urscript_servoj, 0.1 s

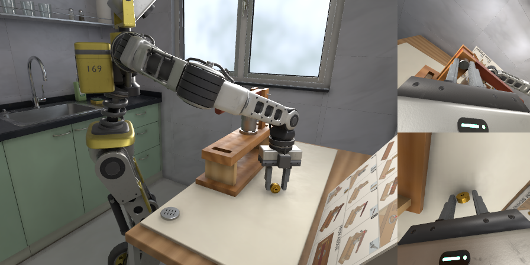R joints 60 69 -82 84 -99 70 -58, 422 -437 34, -1 -1 -100, 96 -27 -1, 38. L joints 69 20 -95 106 -29 -37 126, 476 -140 261, 63 -78 -1, -69 -56 45, 23. Torso joints 452. Camera -14 -1004 421, 30 90 -31, 95 -31 1
servoj([1.0502, 1.2027, -1.4279, 1.4739, -1.7304, 1.2205, -1.0111]) # right
rq_move(166) # right
servoj([1.2083, 0.3547, -1.6619, 1.8501, -0.5126, -0.6438, 2.1964]) # left
rq_move(202) # left
set_torso([0.452])

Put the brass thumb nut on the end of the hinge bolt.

servoj([1.0424, 1.2036, -1.4280, 1.4701, -1.7256, 1.2097, -1.0171]) # right
servoj([1.2082, 0.3516, -1.6612, 1.8451, -0.5137, -0.6407, 2.1975]) # left
rq_move(255) # left
